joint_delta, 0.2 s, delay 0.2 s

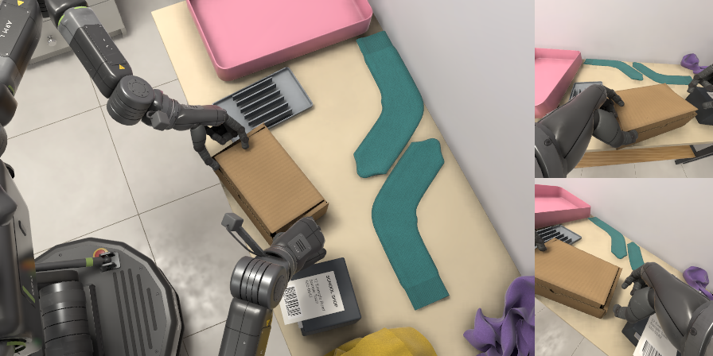R joints 83 35 -64 102 62 -68 47, 572 -44 105, -2 28 -96, 94 35 8, 22, tips 15 22 124, 15 73 126, 6 44 74, -10 40 66, -22 40 59. L joints 97 67 -95 135 32 -55 123, 492 152 93, 28 -62 -74, -93 -36 -5, 36, tips 18 -13 124, 15 -85 125, 7 -43 75, -10 -40 66, -21 -39 59. Torso joints 172. Base. Camera 456 -319 1206, 8 34 -94, 97 -24 0

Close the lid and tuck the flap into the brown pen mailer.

R370653546690337638639492t501507499i501492500m500500499r500500500l500500500 L541465494452684470419507t498507500i499501501m500500500r500500500l501500500 T502 B500500500
